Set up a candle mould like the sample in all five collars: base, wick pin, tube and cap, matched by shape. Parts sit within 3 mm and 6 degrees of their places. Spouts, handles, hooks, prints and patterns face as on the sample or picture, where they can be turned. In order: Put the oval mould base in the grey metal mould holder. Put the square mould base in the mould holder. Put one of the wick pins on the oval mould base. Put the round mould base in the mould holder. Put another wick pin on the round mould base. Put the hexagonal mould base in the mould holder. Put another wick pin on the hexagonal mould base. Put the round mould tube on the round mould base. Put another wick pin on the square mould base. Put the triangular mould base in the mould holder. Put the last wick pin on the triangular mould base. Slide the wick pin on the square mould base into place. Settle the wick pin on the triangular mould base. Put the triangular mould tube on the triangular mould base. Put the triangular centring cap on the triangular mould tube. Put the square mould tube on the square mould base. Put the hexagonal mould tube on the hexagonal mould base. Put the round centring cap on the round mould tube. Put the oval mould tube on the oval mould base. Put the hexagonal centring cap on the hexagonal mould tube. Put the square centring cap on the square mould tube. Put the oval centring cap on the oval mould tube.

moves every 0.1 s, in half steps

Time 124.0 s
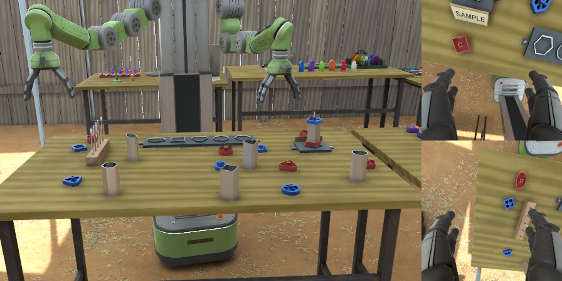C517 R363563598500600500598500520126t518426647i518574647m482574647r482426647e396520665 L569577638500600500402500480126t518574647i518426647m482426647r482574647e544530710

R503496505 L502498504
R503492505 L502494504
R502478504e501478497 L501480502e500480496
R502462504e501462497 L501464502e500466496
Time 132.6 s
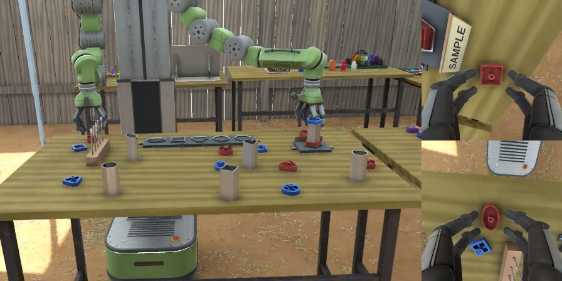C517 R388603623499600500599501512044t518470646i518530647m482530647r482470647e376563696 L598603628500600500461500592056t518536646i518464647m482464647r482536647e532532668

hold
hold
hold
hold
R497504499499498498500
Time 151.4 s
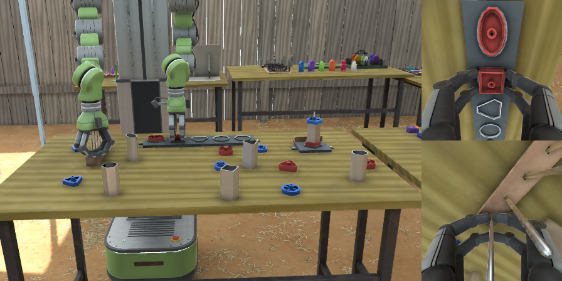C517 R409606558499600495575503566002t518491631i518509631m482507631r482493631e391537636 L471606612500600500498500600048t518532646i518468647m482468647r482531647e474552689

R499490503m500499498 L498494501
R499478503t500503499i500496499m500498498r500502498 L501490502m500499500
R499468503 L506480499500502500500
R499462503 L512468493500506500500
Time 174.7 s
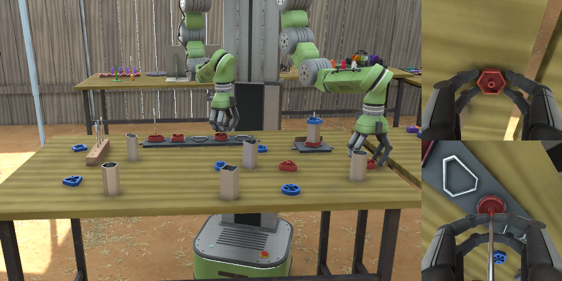C517 R515603610503600497568500573001t518491631i518508631m482507630r482493630e490556684 L624609545500600500599500513047t518532647i518469647m482469647r482532647e598550618

hold
R499498503t500501499i500498499m500499499r500501499 Lt500495500i500506500m500506500r500495500
Rt500500499i500499500m500499500r500501500 L498500501
Rt500499500i500501500m500501500r500499500 Lt500495500m500506500r500495500
R499498503t500498500i500502500m500502500r500498500 Lt500495500i500506500m500506500r500494500
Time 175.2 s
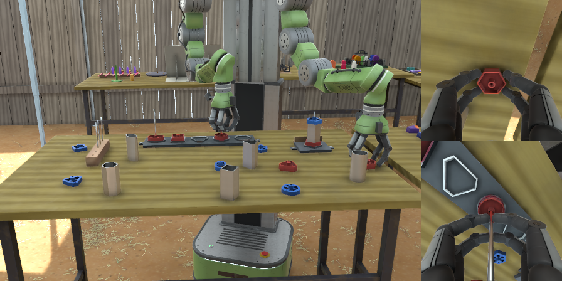C517 R515603610503600497568500573002t518490631i518509631m482507630r482493630e490556684 L624609545500600500599500513037t518527647i518474647m482474647r482527647e598550618

R499492503t500498500i500503500m500503500r500497500 L499498503t500495500i500506500m500506500r500495500
R499482503t500497500i500503500m500503500r500497500 Lt500498500i500506500m500506500r500494500
R498460501t500494500i500507500m500508500r500492500 Lt500496499i500507498m500507498r500494498
R498440501 L499496503t500487495i500519492m500519492r500481493
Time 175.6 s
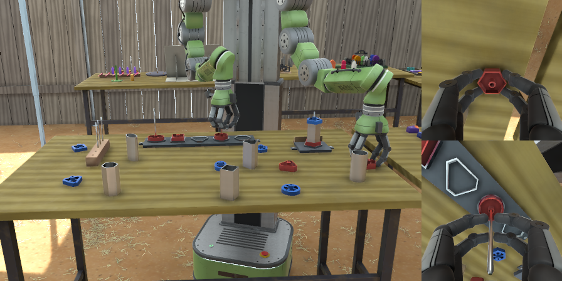C517 R515599610503600497568500574010t518487631i518512631m482511630r482489630e490554684 L624609545500600500599500513032t518525647i518477647m482477648r482525647e598550618

R498424501501500502500 L499488503t500478491i500530486m500530486r500470487
R494416501504500503500m500503501 L495476503t500476490i500532485m500532484r500467485
R477418494505500504500e504432482 L479466507m500531485e497498499
R455426488505502504500 L458460511
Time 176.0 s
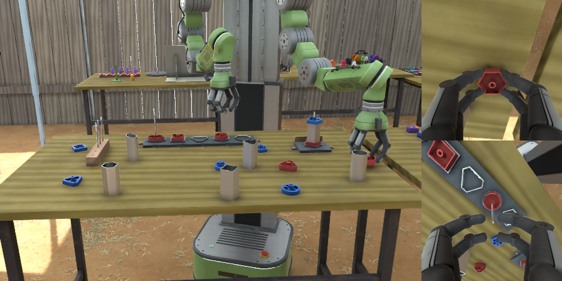C517 R514583610502600498568500574018t518483631i518517631m482516631r482484630e491545681 L623605546500600500599500513028t519523646i518479646m482479646r482523646e597550618

R432444480r500499500 L432462517500502500500
R414464476501502502500 L409472524
R402480471499502503500 L394478528500502500500
R400490470 L389486530500502500500
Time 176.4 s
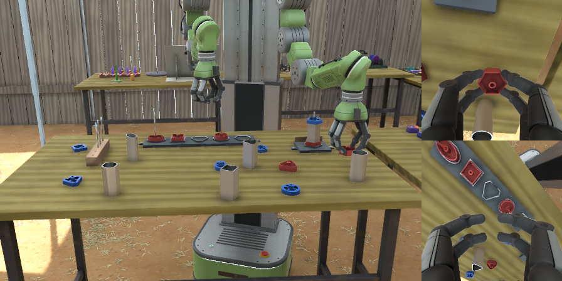C517 R497574605501600500569500572018t518483631i518517631m482517631r482483630e490537677 L606599550501600499599499512028t519523646i518479646m482479646r482523646e590551624

R399496468498504501500 L389490535501504502500
R397498469 L388492538
R397500469499504503500 L390492544501504502500
R399500468 L391492547
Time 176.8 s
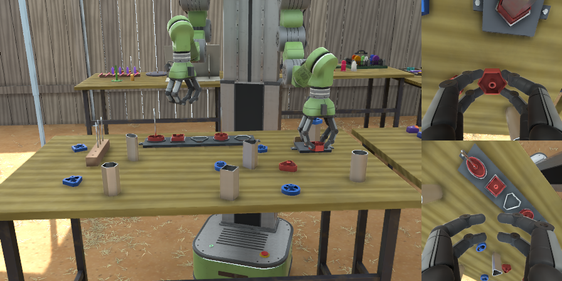C517 R479574599501600500570500571018t518483631i518517631m482517631r482483630e486535671 L586598556501600499600499510028t519523646i518479646m482479646r482523646e583552633

R399500468499502503500 L394492553501502502500
R397500469498502501500 L397492558501502502500
R399500468498504501500 L401494565501504502500
R399500468 L407494571
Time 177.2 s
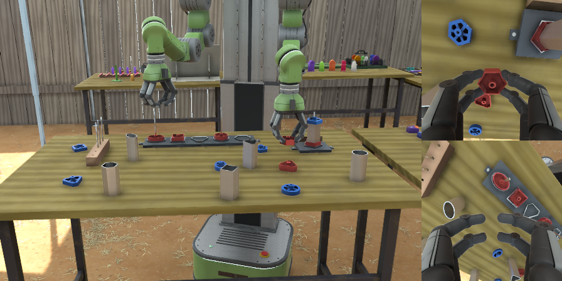C517 R458574592501600500571499570018t518483631i518517631m482517631r482483630e479533661 L565596567501600499600499508028t519523646i518479646m482479646r482523646e579552643

R399500468499504503500 L410496578501502502500
R399498468 L418496583501502502500
R401498467498502501500 L426496590501504502500
R401500467498502501500 L432498596
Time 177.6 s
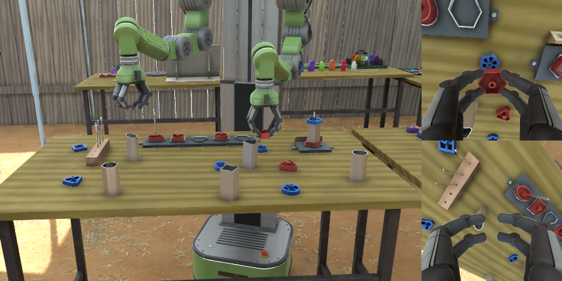C517 R434574585501600501573499568018t518483631i518517631m482517631r482483630e469530651 L546595586501600499600499506028t519523646i518479646m482479646r482523646e580550653

R402502466496504502500 L439500601503502501500
R405506467e443478454 L448504601503504501500
R417512472497502504500e450478461 L459510593
R436518478499502503500e459490470 L470518580e517498514
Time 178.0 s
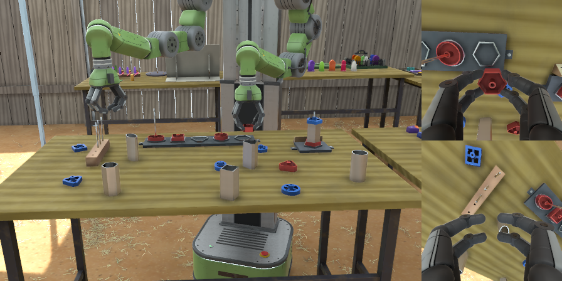C517 R415576579501600500574499567018t518483631i518517631m482517631r482483630e457525642 L535596605501600499600499503028t519523646i518479646m482479646r482523646e586549661

R457520484 L481522558
R476516490 L490522537
R493510495 L496514518
R499504498 L500506509501502502500
